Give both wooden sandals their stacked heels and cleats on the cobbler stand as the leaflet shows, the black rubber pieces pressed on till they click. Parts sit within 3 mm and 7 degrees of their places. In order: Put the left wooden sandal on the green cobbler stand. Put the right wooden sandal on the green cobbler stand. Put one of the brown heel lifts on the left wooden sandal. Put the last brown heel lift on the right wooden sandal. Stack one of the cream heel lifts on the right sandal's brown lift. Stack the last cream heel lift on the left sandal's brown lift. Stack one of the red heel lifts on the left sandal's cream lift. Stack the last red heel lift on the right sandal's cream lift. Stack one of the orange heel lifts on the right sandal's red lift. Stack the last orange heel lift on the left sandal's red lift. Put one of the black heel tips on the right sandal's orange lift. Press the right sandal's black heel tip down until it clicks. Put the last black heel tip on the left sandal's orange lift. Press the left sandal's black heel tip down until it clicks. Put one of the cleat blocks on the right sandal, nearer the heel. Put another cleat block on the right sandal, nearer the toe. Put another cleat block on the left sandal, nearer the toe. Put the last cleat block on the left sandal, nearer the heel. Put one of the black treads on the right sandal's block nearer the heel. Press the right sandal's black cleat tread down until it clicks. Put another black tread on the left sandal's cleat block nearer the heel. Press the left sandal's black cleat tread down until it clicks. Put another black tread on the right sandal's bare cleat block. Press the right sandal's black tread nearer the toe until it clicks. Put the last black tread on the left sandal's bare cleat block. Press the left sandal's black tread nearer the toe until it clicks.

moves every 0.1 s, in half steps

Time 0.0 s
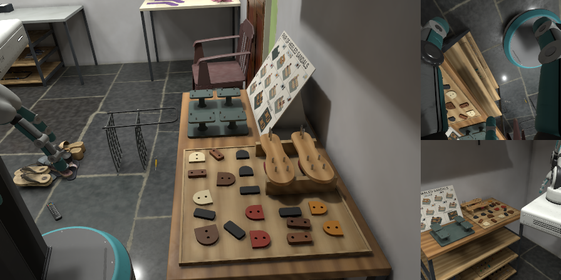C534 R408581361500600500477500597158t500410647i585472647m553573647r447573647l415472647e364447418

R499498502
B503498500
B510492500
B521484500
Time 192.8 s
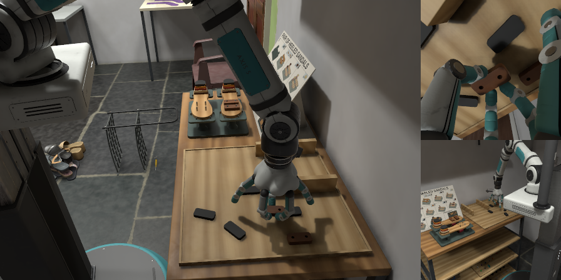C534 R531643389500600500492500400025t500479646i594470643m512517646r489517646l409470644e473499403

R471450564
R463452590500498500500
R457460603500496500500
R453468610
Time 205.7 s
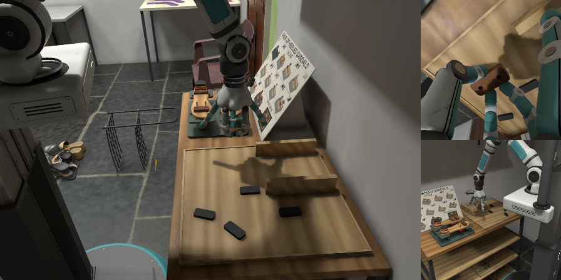C534 R511627456500600499502499400025t500479647i594470644m512516647r488517646l404468642e460478439

R451492610
R451492610
R449494609m499493497
R449496609
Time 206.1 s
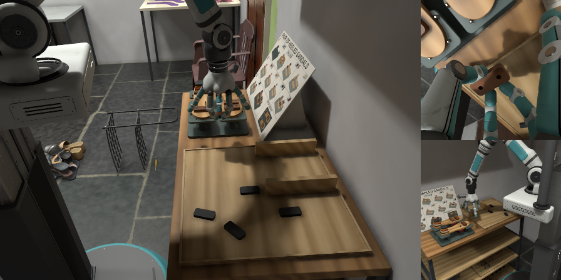C534 R501626480500600499502499400025t500479647i594470644m512516647r488517646l404468642e454477452

R451498610
R452500609502502501500
R451504606
R455506599
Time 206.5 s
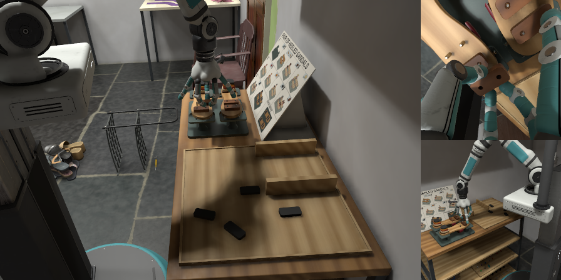C534 R491626504500600499501499400025t500479647i594470644m512516647r488517646l404468642e448479465

R460508586
R471512560
R481512535
R491508515
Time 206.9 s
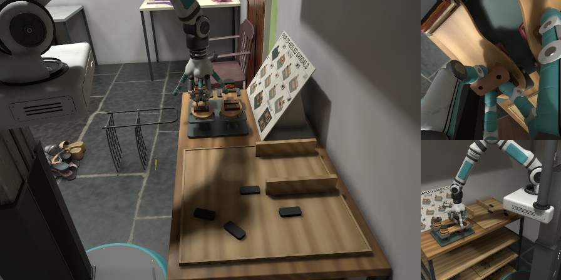C534 R486629515500600499501499400025t500479647i594470644m512516647r488517646l404468642e445483473

hold
R499498497
R500498496501500498500
R499498497t500509496m500493498
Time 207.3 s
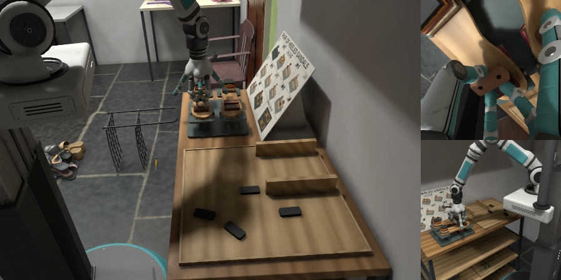C534 R486629516500600500501500400025t500479647i594470644m512516647r488517646l403468642e445483473

hold
hold
hold
R500498496
hold
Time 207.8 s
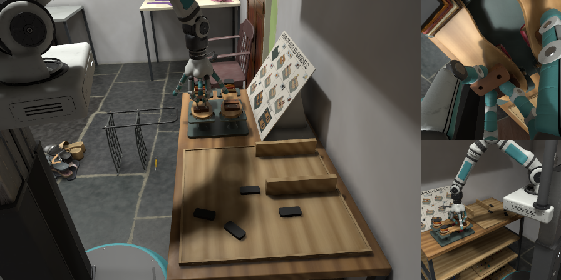C534 R486629516500600500501500400025t500479647i594470644m512516647r488517646l403468642e445483473

hold
R498496496
hold
R499498497
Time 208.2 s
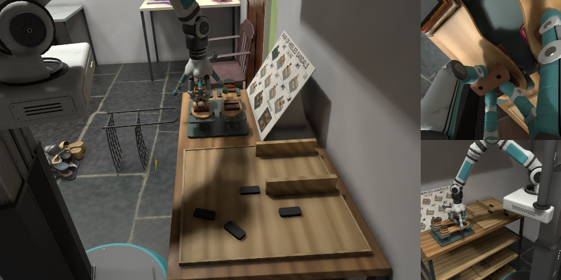C534 R486629516500600500501500400025t500479647i594470644m512516647r488517646l403468642e445483473

R499502497
R499508497
R499512497
R498514496
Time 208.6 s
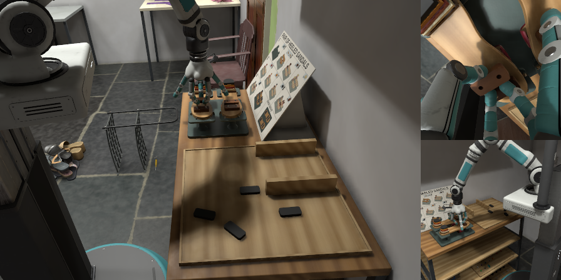C534 R486632516500600500501500400025t500479647i594470644m512516647r488517646l403468642e446484474

R498510496
hold
R499500497
hold
Rt500509495r499496499
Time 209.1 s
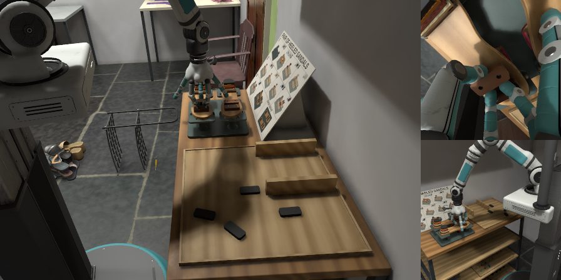C534 R486633516500600500501500400025t500479647i594470644m512516647r488517646l403468642e447485474

Rt500505498m500496499r500498500l499500499
Rt500500501m500499500r501500500l499500500
Rt500499500m500501500r500501500
Rm501501500
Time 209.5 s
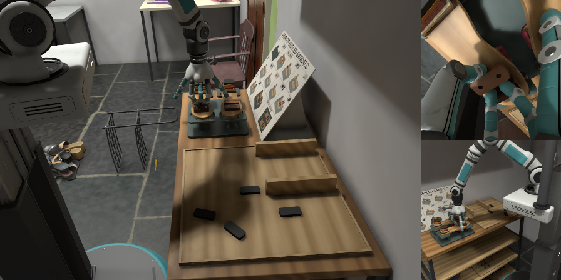C534 R486633516500600500501500400028t500477648i594470644m513517648r488518647l403468642e447485474

Rt500500499r498501500
Rt500499500i501500499m501501500r498501500
Rt500496500m503504500r497503500
Rt500496500
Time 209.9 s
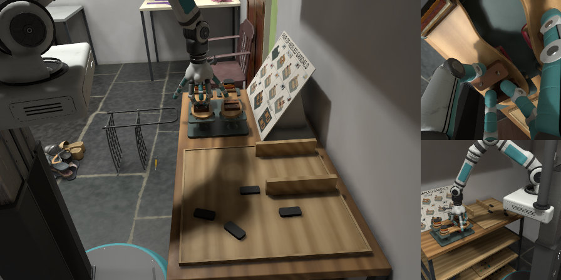C534 R486633516500600500501500400032t500474648i594470643m514518647r486519647l403468641e447485474

Rr499502500
Rm502503500
Rm502503500
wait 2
R498488499m502502501
R498476499
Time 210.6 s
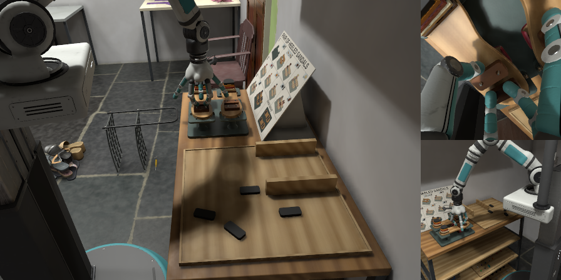C534 R486633516500600500501500400037t500473648i595469643m516521646r485520647l403468641e446485474

R498460496t500501500i505498497m500501501l495498497
R498454496t500501499i511496493m499499500l490497493
R499458497i513496491l488496491
R498470499i510497492m499499499l492498494
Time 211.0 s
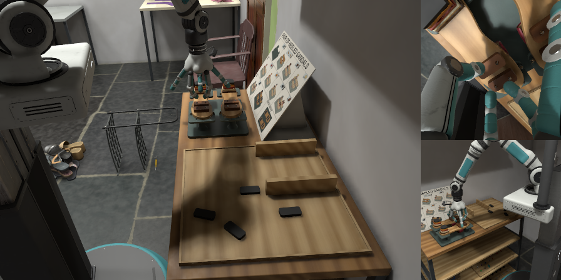C534 R486624515500600500501500400037t500474647i605466636m516522647r485521647l394465636e443480471

R498482499l494498495
Ri504499497l496499496
R499498497
Rl497499497
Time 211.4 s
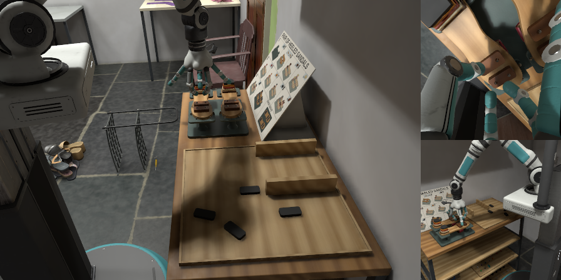C534 R486622516500600500501500400036t500474647i607466635m516521646r485521647l390464632e443479470

Ri504498496r499501500
Rt500491503i504498496m505507503r494508503
Rt500474506m517524506r482524506
Rt500453504m527538504r474536504l497499497
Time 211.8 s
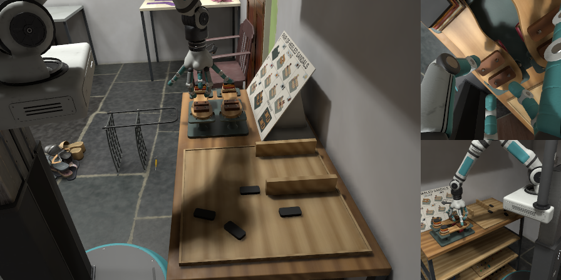C534 R486622516500600500501500400071t500456652i610464632m526535651r474535652l389464631e443479470

Rt500449497i504499496m528539498r472538498
Rm522531494r477531494
Rt500481495
Rt500491498i504499496
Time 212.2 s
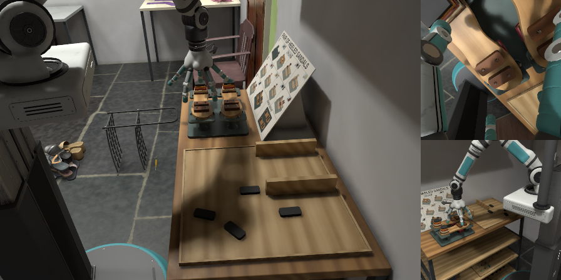C534 R486622516500600500501500400158t500411647i610464632m551571647r448571647l389464631e443479470

hold
hold
R500494496t500501500
R501490491t500502500
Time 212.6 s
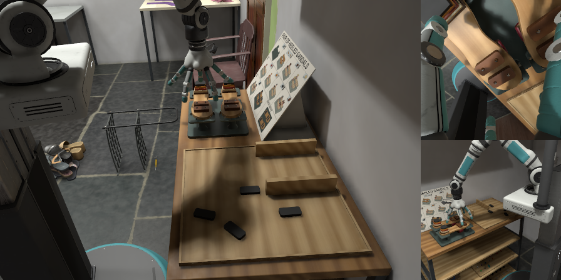C534 R487622515500600500501500400158t500409647i611464631m552572647r447572647l389464631e443478470

R504488486
R505488480
R506490474
R511492467t500502500i502499498m499499500r501499500l499500499
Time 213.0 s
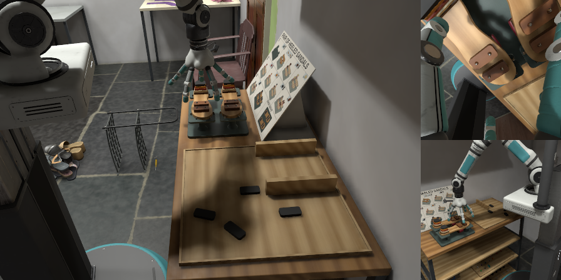C534 R488620512500600500501500400158t500410647i611464631m552572647r447572647l389464631e443477468

R513494459t500505500m497496500r503496500
R513494454t500508500m495493500r505494500
R515496451t500510500m494492500r506492500l498499498
R517498447t500510500m494492500r506492500
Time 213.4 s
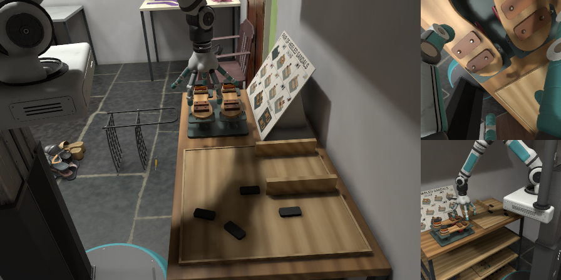C534 R491619501500600500501500400142t500421647i611464631m546564647r453564647l389464631e444474463

R519498444t500508500m494492500r506492500
R519500444t500506500m494491500r506492500
R518502443500498500500t500505500m494491500r506492500
R518502446t500506500m494491500r506491500
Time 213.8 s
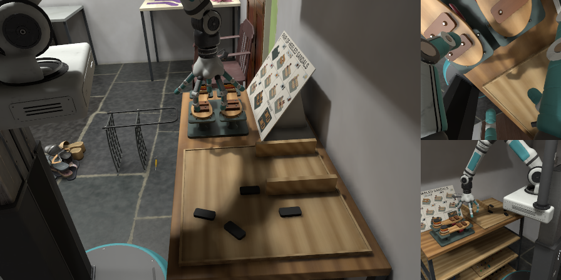C534 R495620490500600501502501400120t500429647i611464630m539554647r460554647l388464630e447473457

R518502446t500507500m494491500r506491500
R517502445t500508500m493491500r506491500
R518504443t500508500m493491500r507491500
R519504444t500508500m493491500r507491500
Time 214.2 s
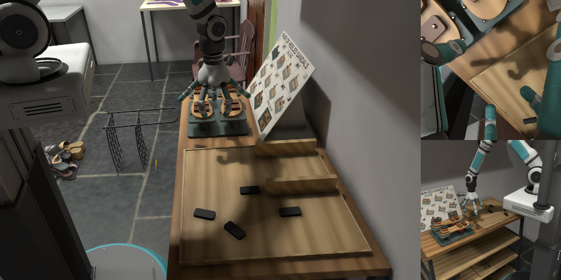C534 R499621478500600501502501400096t500439647i611464630m531543647r468544647l388464630e449473452

R518506446t500508500m493491499r507491500
R517506445t500508500m493490495r507491496
R517508445t500509500m493490491r507490492
R518508446t500510500m494491489r507491489
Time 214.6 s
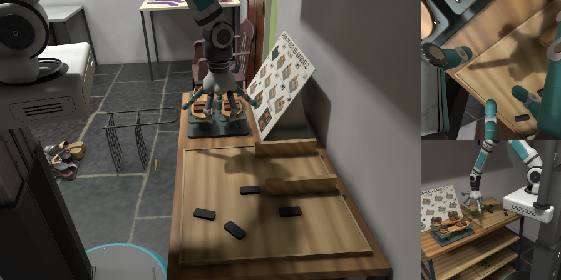C534 R503622467500600501502501400069t500449647i611464630m522530640r477531642l388464630e453473446

R518508446t500510497m494492490r506491489
R518508446498498499500t500511493m498497494r506492493
R518510446t500511490m498497498r502497497
R518510446t500510488m498497499r502498499
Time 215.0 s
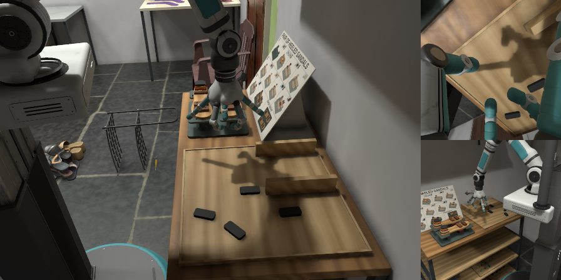C534 R507625456500600500503500400048t500464639i611464630m518525633r483524633l388464630e456475441

R518510446t500510492
R517512445t500505499i501500499r502497499l499500499
R516514446t500504501i499501501m496495497r505493496l501501501
R517516447t500497500i501500498m499500500r500499500l499500499
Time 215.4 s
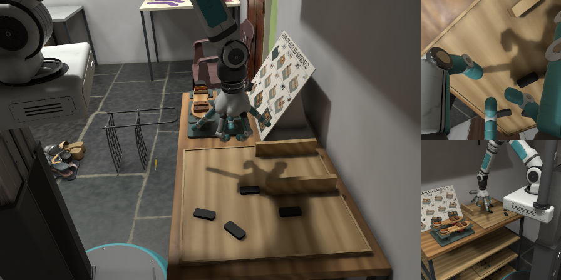C534 R511628444500600500502500400036t500471635i610465632m515521631r486520631l390464632e460477435

R517516447t500500498l498499498
R517516447t500502498m501501501l496499496
R516518449t500503499m501501501r499502501l497499497
R516522449500498500500
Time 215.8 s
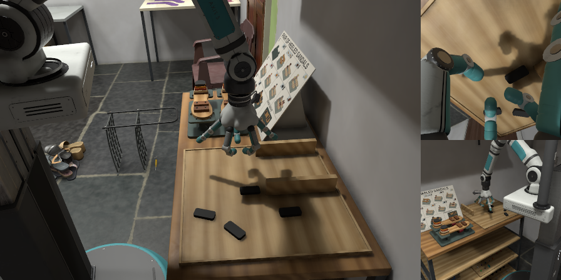C534 R515632433500600500503500400039t500472633i609465633m516522632r484522633l389464631e464480430

R518522450i504499496l497499497
R515524451
R514528453
R512532456l498499498
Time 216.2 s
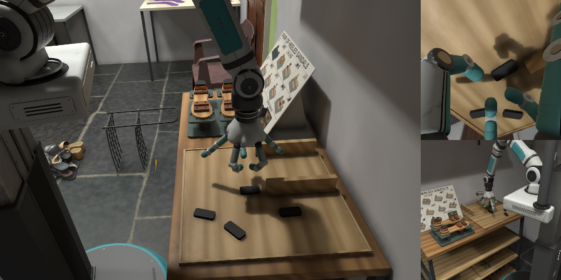C534 R519638423500600500503500400039t500472633i609465633m516522633r484522633l388464630e468486424

R514532462
R510532468
R507532476l500500499
R504530481
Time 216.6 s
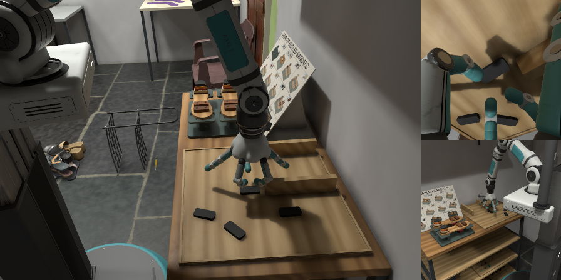C534 R521645417500600500503500400039t500472633i609465633m516522633r484522633l388464630e472492419

R503524488
R501520494
R501516498l498499498
R498512499l498499498
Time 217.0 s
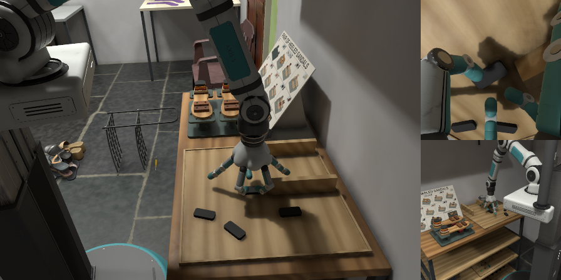C534 R521650416500600500503500400039t500472633i609465633m516522633r484522633l391465633e475496418

hold
R498500499l496499496
hold
hold
Rl498499498
hold
hold
R497498501l496499496
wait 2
Rl498499498
hold
R498506499
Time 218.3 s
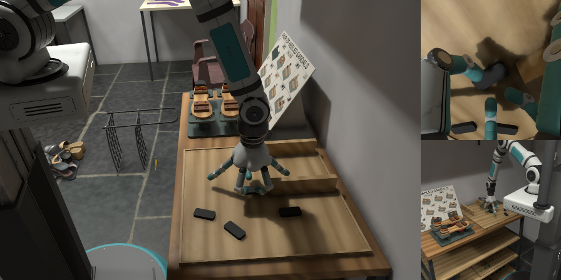C534 R521650416500600500503500400039t500472633i609465633m516522633r484522633l391465633e475497418

R497520501l496499496
R497528501t500504500i504498496m498497500r502497500
R500526500t500505500m497496500r503496500
R500516500t500505500m497496500r503496500
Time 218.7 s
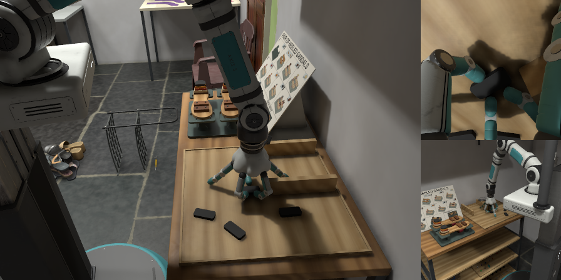C534 R521655416500600500503500400034t500475633i609465633m515521633r485520633l391465633e477501418

R498508499t500504500m497496500r503496500
R498500499t500504500m497496500r503496500
Rt500499500m497496500r501498500
Rt500501499m500499499r501499499
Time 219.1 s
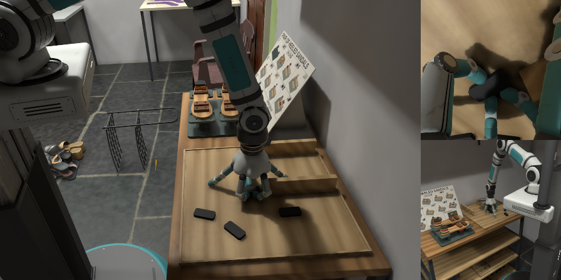C534 R521656416500600500503500400027t500477633i610464632m512517633r488517633l391465633e477502418

Rt500503497i500501500m499498497r502498497l499500499
R497496501i497501503r501498498l502501502
R498486499t500504498i495502504m499497499r501497499l504501503
R498478499i495501504l504501503
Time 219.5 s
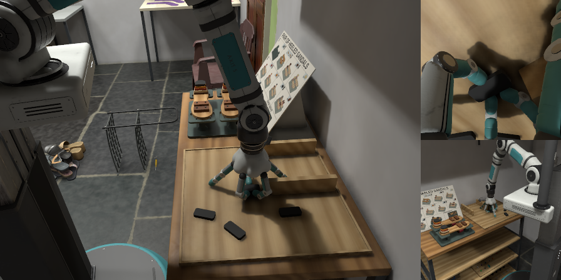C534 R521655416500600500503500400026t500479632i605466636m512517632r488517632l395466636e477501418

R498472499l504501503
R498476499i496501503m499497498r501497498l505502503
R498484499i498501502l505502503
hold
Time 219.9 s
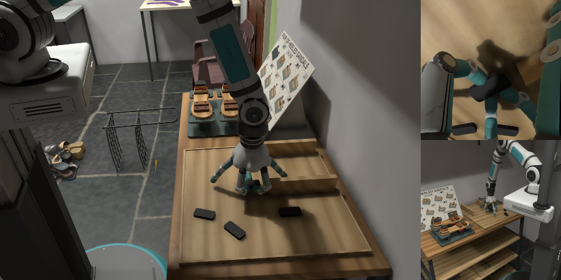C534 R521651416500600500503500400026t500479632i602467638m512517633r488517633l400468640e475497419

Rl505502503
Rl506502503
R499490502
R498476508
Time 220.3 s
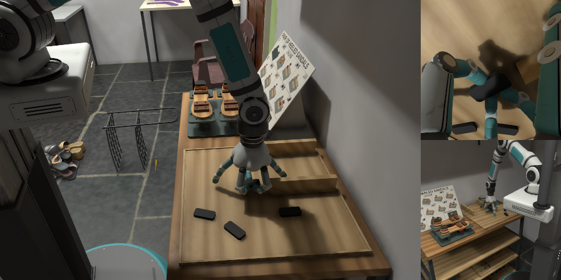C534 R521650417500600500503500400026t500479632i601467639m512517632r488517633l406470642e475497419

R495458525
R488446551
R484442577
R481446598
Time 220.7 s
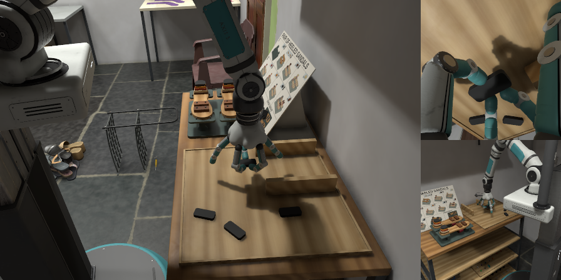C534 R519640427500600500503500400026t500479632i601467639m512517632r488517632l407470643e470488425

R480452612
R481460617
R483466618
R485472619
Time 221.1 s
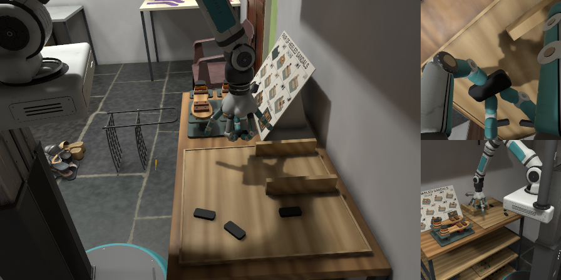C534 R516631455500600499503499400026t500479632i601467639m512517632r488517632l407470643e464482439

R488476621500500500500
R488480621r500496498
R488484621
R491488620
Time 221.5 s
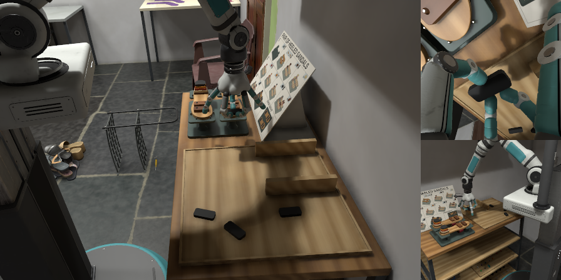C534 R514627481500600499503499400026t500479632i601467639m512517632r488517632l407470643e459483453

R495492622
R496498623
R499506616
R500516602
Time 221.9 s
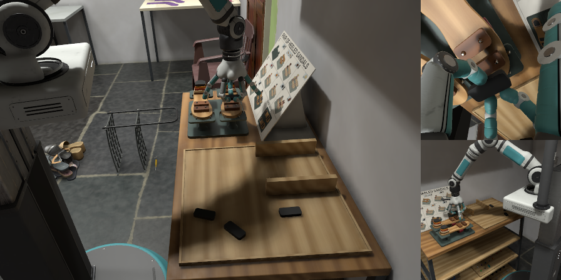C534 R514628504500600499503499400026t500479632i601467639m512517632r488517632l407470643e458489465

R501522577
R500526547
R499520521
Rt500503499m500496498
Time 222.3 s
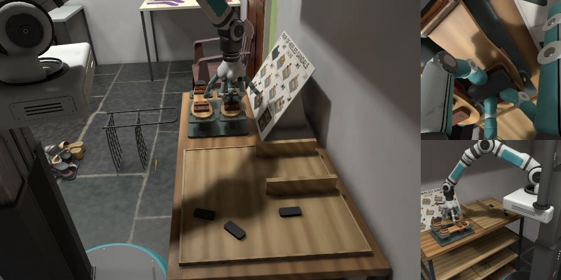C534 R514633517500600499503499400026t500479632i601467639m512517632r488517632l407470643e458497472

R498500499
R498498496
hold
R499500497500498500500
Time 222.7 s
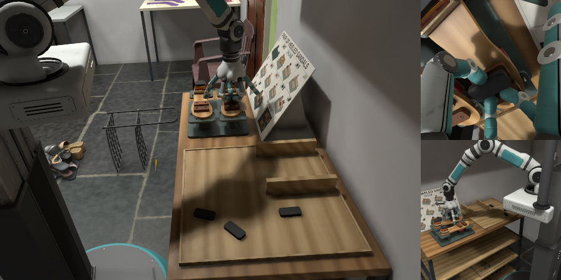C534 R514633517500600499503499400026t500478633i601467639m512517632r488516632l407470643e458497472

R500506496500496500500
R499510495
R499512497
R498508499
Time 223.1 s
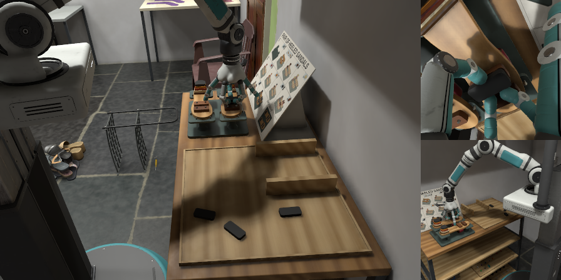C534 R514636516500600499505499400026t500478633i601467639m512517632r488516632l407470643e459499473

hold
R499500497
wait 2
Rt500502499i501500500m500498499r500498499
Rt500501500m500500501r500499500
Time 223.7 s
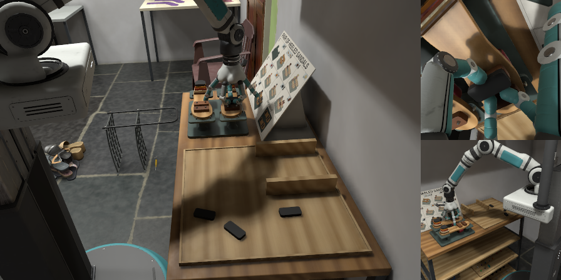C534 R514636516500600499505499400026t500478633i601467639m512517632r488516632l407470643e459499473

Rt500499500m500501500r500501500
Rm501501500r499501500
Rt500499500r499501500
Rt500498500m502501500r499501500
Rt500495500m503503500r498503500
